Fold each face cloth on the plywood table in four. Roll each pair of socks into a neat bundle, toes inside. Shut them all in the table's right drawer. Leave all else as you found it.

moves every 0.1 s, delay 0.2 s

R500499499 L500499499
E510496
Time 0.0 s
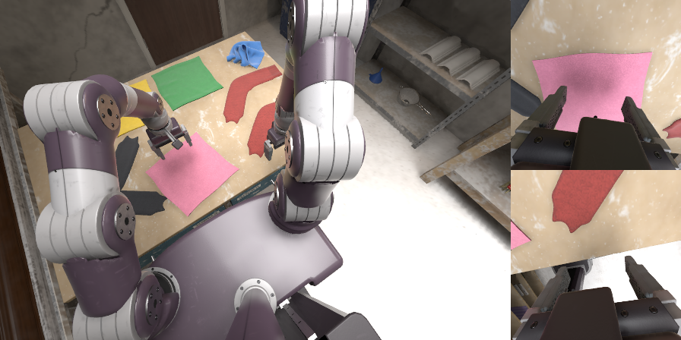C565 R522667347500600500585500553094e523544323 L429669349500600500585500552094e435562300 E468565

E536485
E569471
E595460
E603457
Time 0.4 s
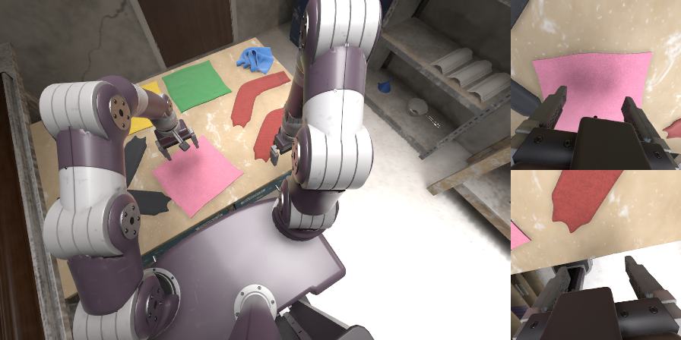C563 R531668344500600500589500545094e530544320 L439670353500600500589500545094e441563305 E473563

E590463
E559475
hold
hold
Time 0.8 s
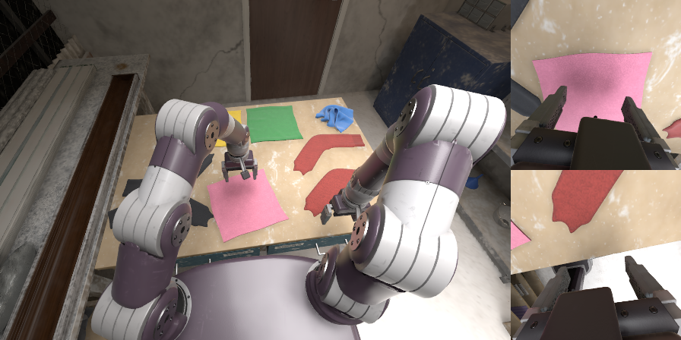C554 R573671319500600500600500506094e562547298 L492673365500600500600500506094e474566319 E496554

hold
hold
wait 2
R495500501500497500500 L498500498500502500500
R491501504500493500500 L496501496500505500500
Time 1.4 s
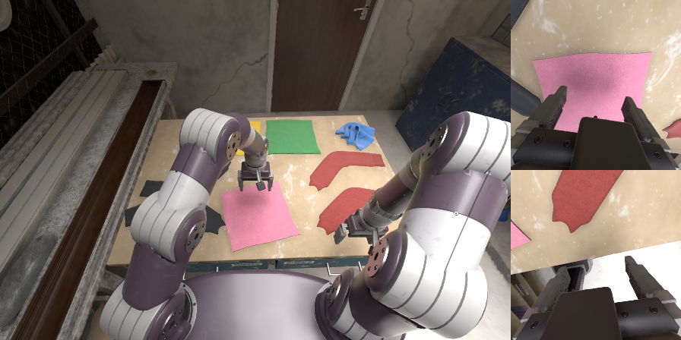C552 R579671313500600500600500499094e566548293 L501673364500600500600500499094e480566320 E500552

R488502508500488500500 L494502494500508500500
R485503511500485500500 L494503493500510500500
R483504511501484500500 L494503493500512500500
R483504511501484500500 L494503493500512500500
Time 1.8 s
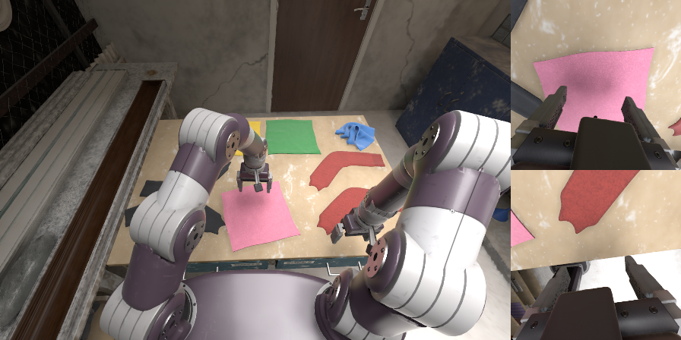C552 R575672316500600500600500510094e564548295 L500674363499600500600501492094e480566320 E500552

R483503511500484500500 L493503492500511500500
R483503511500484500500 L493503492500511500500
R482504511501484501500 L493503492500511500500
R483504512501484501500 L494503493500511500500
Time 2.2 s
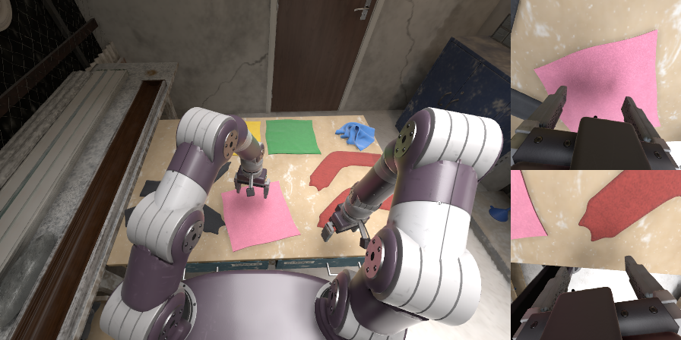C552 R568674321501600500594499533094e560550299 L497676360499600500597501475094e479565320 E500552

R483504512500484500500 L494503493500511500500
R483504511500484500500 L494503493500511500500
R483503511501484500500 L494503492500511500500
R483503511501484501500 L494503492500511500500
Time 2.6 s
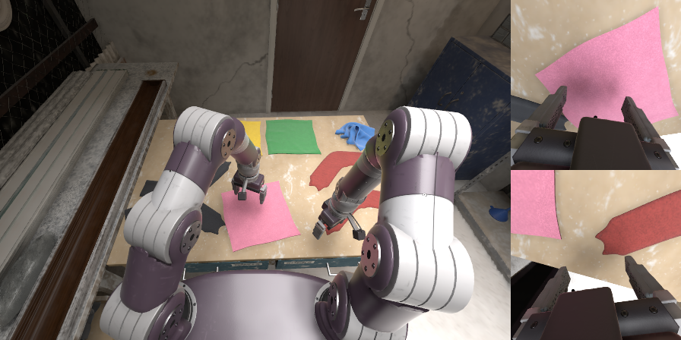C552 R561676327501600500583500555094e556553304 L495678358500600500591500458094e478564319 E500552

R483503512500484501500 L494503493500511500500
R484504512500484500500 L494503492500512500500
R484504512500484500500 L494503493500512500500
R483504511501484501500 L494503493500511500500
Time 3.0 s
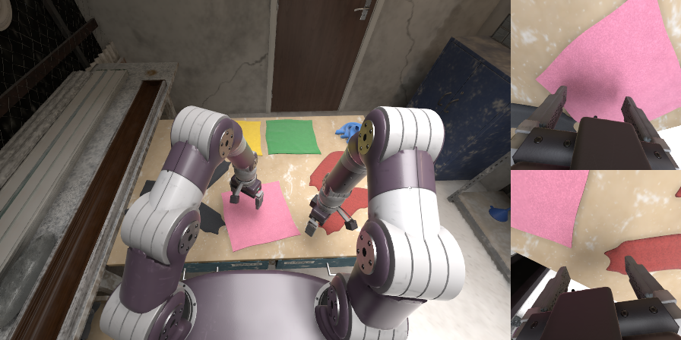C552 R554678332500600500567500574094e551555308 L492679355500600500583500444094e477564319 E500552

R483503511501484501500 L493503492500511500500
R483503511500485500500 L494503492500511500500
R483504512500485500500 L494503492500511500500
R484504511500484500500 L494503493501511500500
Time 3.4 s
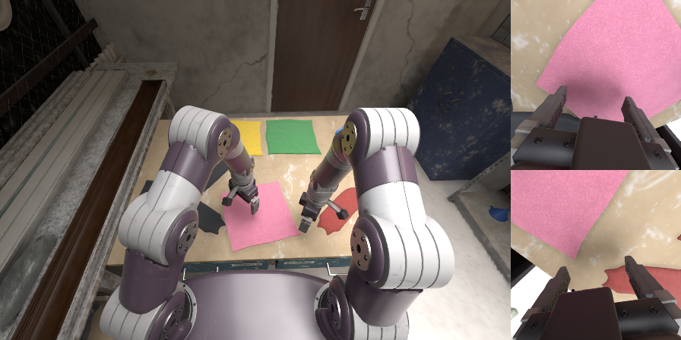C552 R547680337500600500547500588094e547558311 L490681352500600500571500430094e476564319 E500552

R484503511501484501500 L494503493500511500500
R483503512501484501500 L494503493500511500500
R483504511500484500500 L494503493500511500500
R483504511500484500500 L494503492500511500500
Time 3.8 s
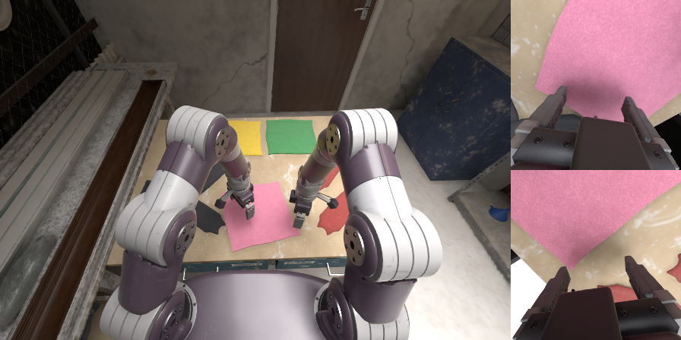C552 R540682343500600500525500597094e542561314 L487683349500600500558500419094e476564319 E500552

R484504512501484500500 L494503492500511500500
R484503512501484501500 L494503493500511500500
R484503511500485501500 L494503493500511500500
R484504511500485500500 L495503492500511500500
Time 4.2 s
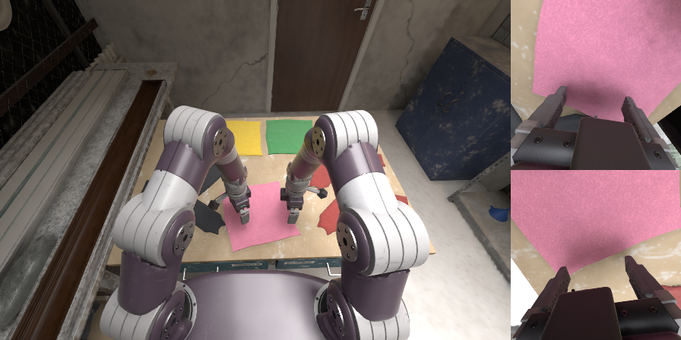C552 R533684348501600500500500600094e537564317 L485685346500600500543500410094e475564319 E500552

R487503509500488500500 L496502494500509500500
R490501506501491501500 L497501496500506500500
R495500503 L498501497500503500500
R499500500500499500500
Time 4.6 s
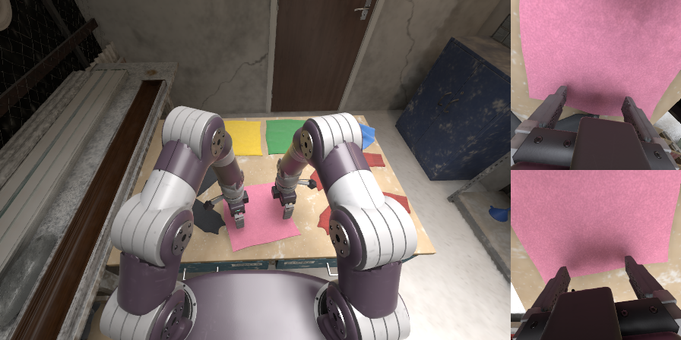C552 R526686353501600499478501598094e533568320 L483686343500600500528500404094e474564319 E500552

hold
hold
hold
hold
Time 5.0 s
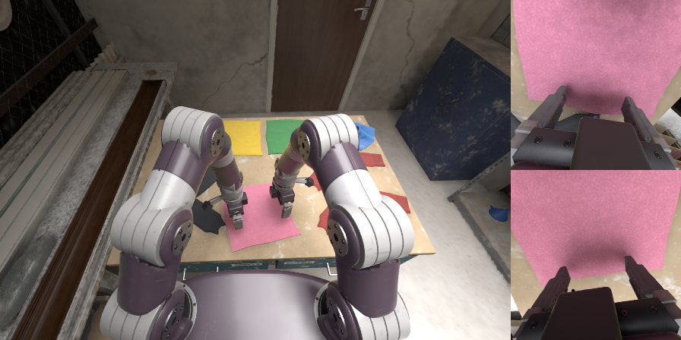C552 R525686354500600500474500597094e532568320 L482687343500600500526500403094e474564319 E500552

R500498498 L500498499
L500498498
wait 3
R500501499 L500501499
R500504499 L500504499
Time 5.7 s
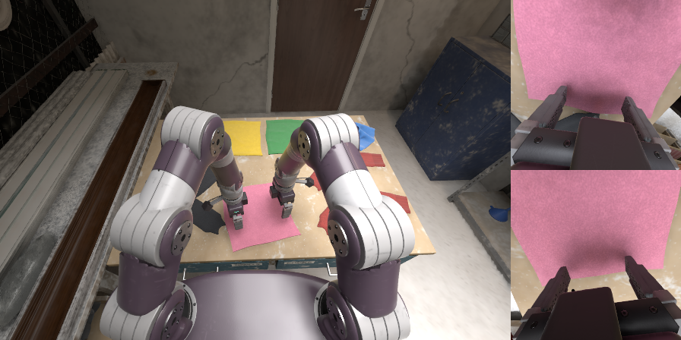C552 R525686354500600500474500597094e532568320 L482686343500600500526500403094e474564319 E500552

R500506500 L500506500
R501508500 L500508500
R501509500501500500500 L500509500
R500508500 L501508500
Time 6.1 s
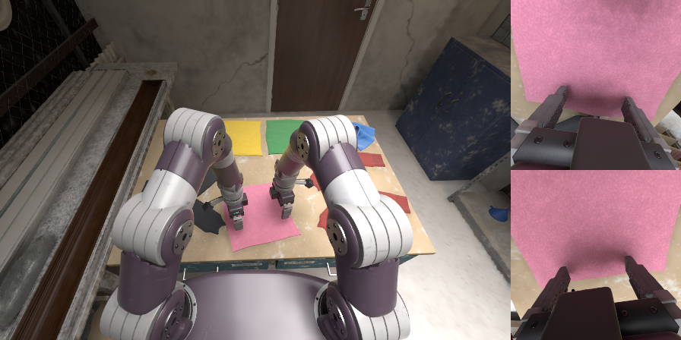C552 R525688354500600500474500597094e532569321 L482689343500600500526500403094e474565320 E500552

R500507499 L501506499
R500505499 L500505499
hold
hold
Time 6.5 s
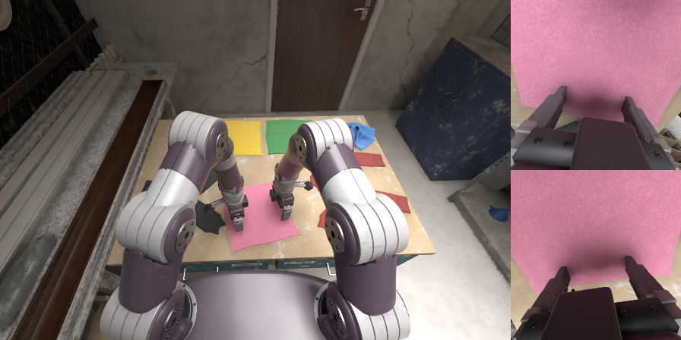C552 R525692354500600500474500597094e532572322 L483692343500600500526500403094e475568322 E500552

hold
R500502499500500500490 L500504499500500501490
R500502499500500500490 L500504499500500501490
R500502499500500500490 L500504499500500500490
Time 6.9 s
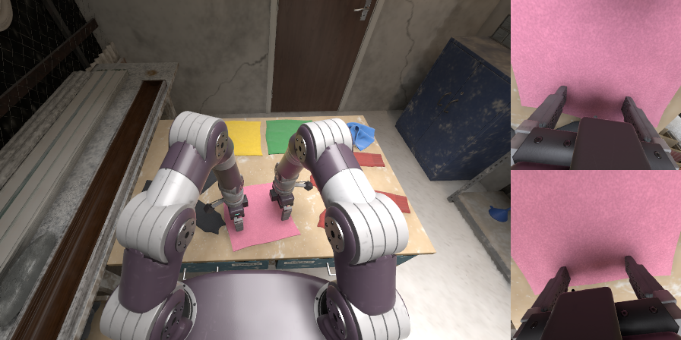C552 R525692355500600501474499597094e532573323 L483692344500600500526500403093e475569322 E500552

hold
hold
hold
hold
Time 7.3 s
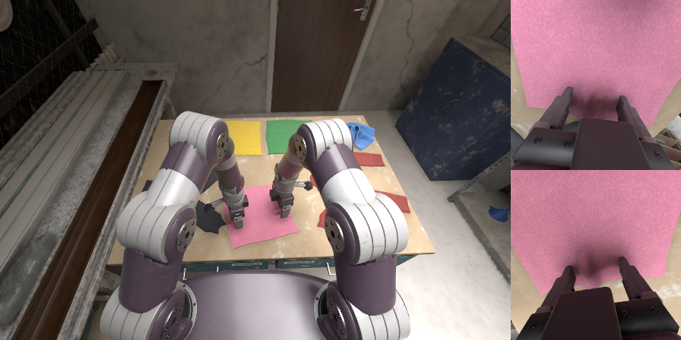C552 R525692355500600501474499597074e532573323 L483692344500600500526500403075e475569322 E500552

hold
hold
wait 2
R501502499500500500490 L500504499500500500490
R501502499500500500490 L500504499500500500490
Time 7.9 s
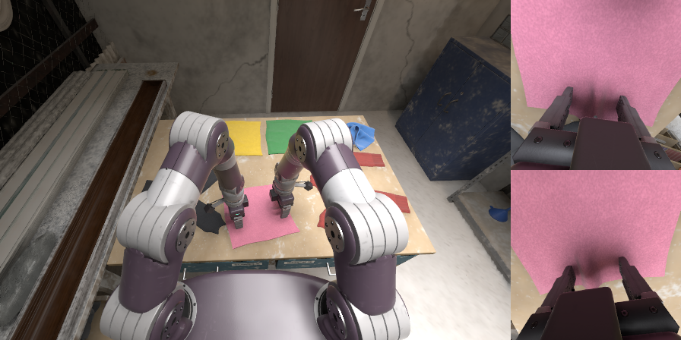C552 R525692355500600501474499597074e532573323 L483692344500600500526500403075e475569322 E500552

R500502499500500500490 L499504499500500500490
R500502499500500500490
hold
L500504499500500500497
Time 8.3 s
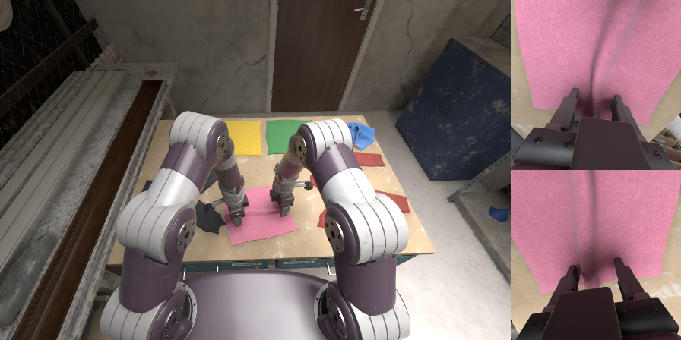C552 R525692355500600501474499597055e532573323 L483692344500600500526500403056e475569322 E500552

hold
hold
hold
hold
R500502499500500500490 L500504499500500500490
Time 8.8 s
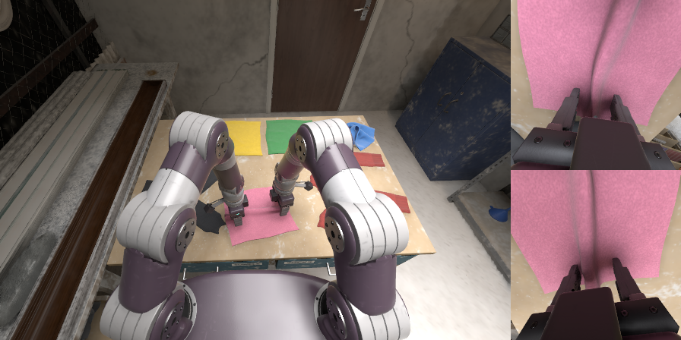C552 R525692355500600501474499597055e532573323 L483692344500600500526500403054e475569322 E500552

R500502499500500500490 L500504499500500500490
R500502499500500500490 L499504499500500500490
R500502499500500500490
hold
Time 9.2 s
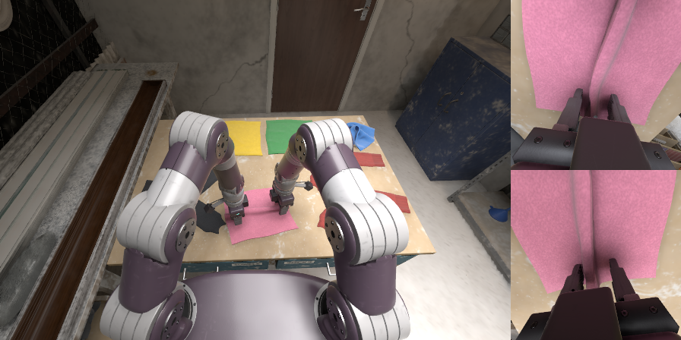C552 R525692355500600501474499597044e532573323 L483692344500600500526500403044e475569322 E500552

hold
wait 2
R500502499500500500490 L500504498500500500490
R500502499500500500490 L500504498500500500490
R500502499499500500493 L500504499500500500490
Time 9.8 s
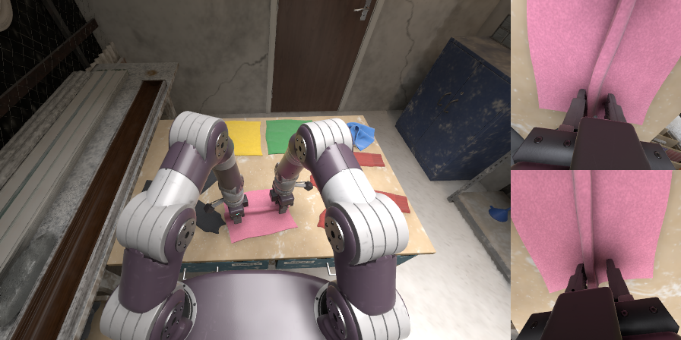C552 R525692355500600501474499597035e532572323 L483692344500600500526500403035e475569322 E500552

hold
R500502500500500500493
R500502499500500500497
hold
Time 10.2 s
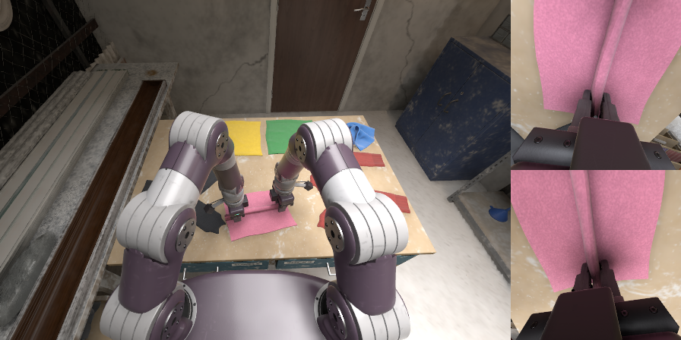C552 R525692355500600500474500597019e532573323 L483692344500600500526500403019e475568322 E500552

hold
hold
hold
R500502499500500500491 L499504499500500500490
R500502499500500500491 L499504499500500500490
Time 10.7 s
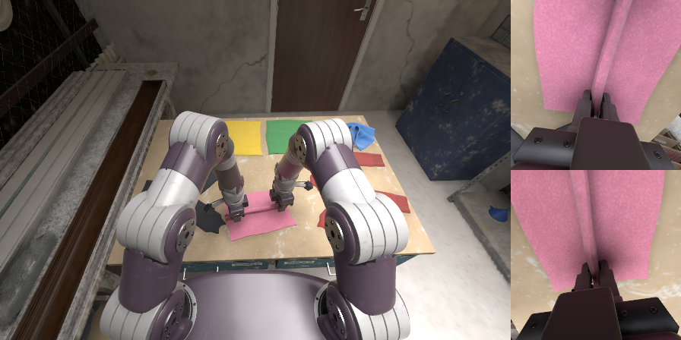C552 R525692355500600500474500597017e532573323 L483692344500600500526500403019e475568322 E500552

R500502499500500500495 L500504499500500500490
R500502499500500500495 L500504499500500500495
L499504499500500500495
hold
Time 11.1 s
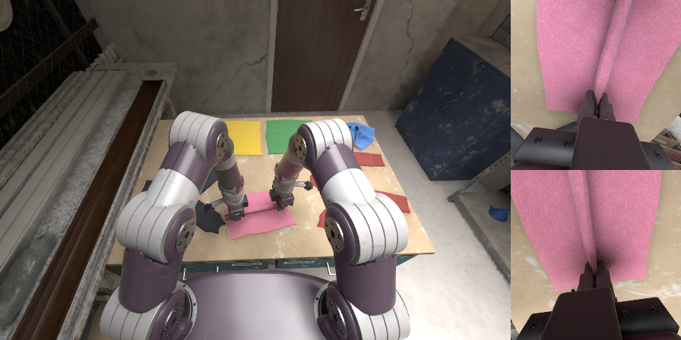C552 R525692355500600501474500597008e532573323 L483692344500600501526500403011e475568322 E500552

hold
hold
hold
hold
hold
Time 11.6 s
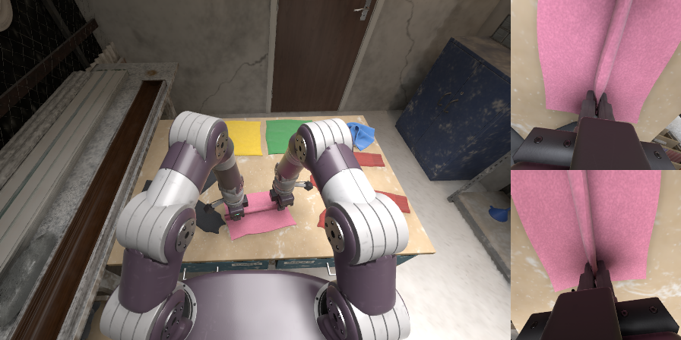C552 R525692355500600501474499597008e532573323 L483692344500600501526501403009e474568322 E500552

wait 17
R500497499 L500499499
R500491499 L500493498
R500483499 L499485498
R500478498 L500478498
R500477498 L500477499
